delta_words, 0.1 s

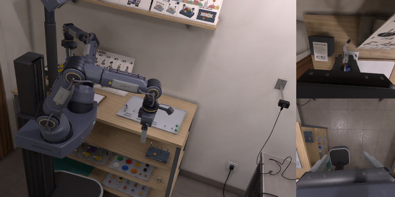R 91 776 976, 0 100 0, -23 0 -97, 110. L -502 929 2022, 0 100 0, 92 0 -38, 22. Base. Camera 1136, 7 52 85, 99 -13 0

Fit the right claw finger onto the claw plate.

R right 0 L up 7 tipaway 0 B500500500
